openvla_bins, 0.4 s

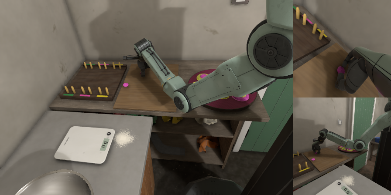R -18 -151 1125, 8 75 66, 0 -66 75, 13, tips 23 33 129, 23 78 130, 8 52 80, -13 49 71. Base. Camera 642, -8 -75 -66

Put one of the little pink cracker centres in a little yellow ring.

128 121 121 128 128 128 0 128 128 128 128 128 128 128 129 126 128 129 126 128 128 128
